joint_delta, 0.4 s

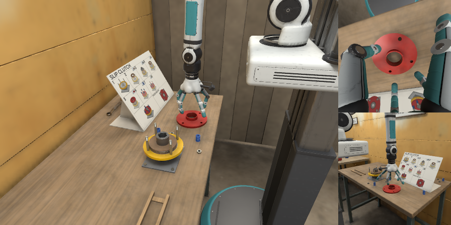R joints 11 45 133 0 2 -33, 386 -63 77, 0 0 -100, 93 37 0, 106, tips 0 -61 147, 112 -37 129, 36 50 147, -36 49 146, -113 -36 129. Torso joints 893. Base. Camera 191 834 591, 28 -81 -51, -95 -30 -4

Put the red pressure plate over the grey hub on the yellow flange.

R499521490496490533475t500509500i500500500m489486500r507490500l500500500 B500500500
